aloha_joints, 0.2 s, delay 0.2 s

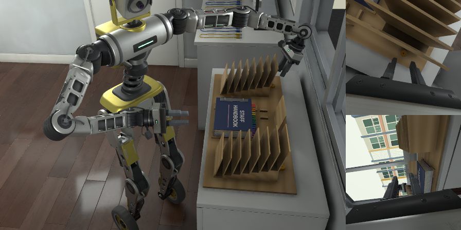R joints 67 55 -117 134 -64 -48 23, 373 -45 1020, 70 71 -1, 6 -7 -100, 30. L joints 75 67 -78 47 -80 103 -145, 400 539 971, -22 -31 -93, -81 58 0, 36. Torso joints 467. Base. Camera 1175 -778 1894, -60 51 -62, 67 74 -5
[1.313, 1.161, -1.358, 0.822, -1.404, 1.803, -2.524, 0.32, 1.162, 0.966, -2.047, 2.333, -1.111, -0.846, 0.403, 0.27, 0.467, 0.000, 0.000, 0.000]

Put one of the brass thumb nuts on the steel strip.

[1.214, 1.192, -1.360, 0.912, -1.362, 1.703, -2.488, 0.32, 1.162, 0.966, -2.047, 2.332, -1.112, -0.845, 0.404, 0.27, 0.467, 0.000, 0.000, 0.000]
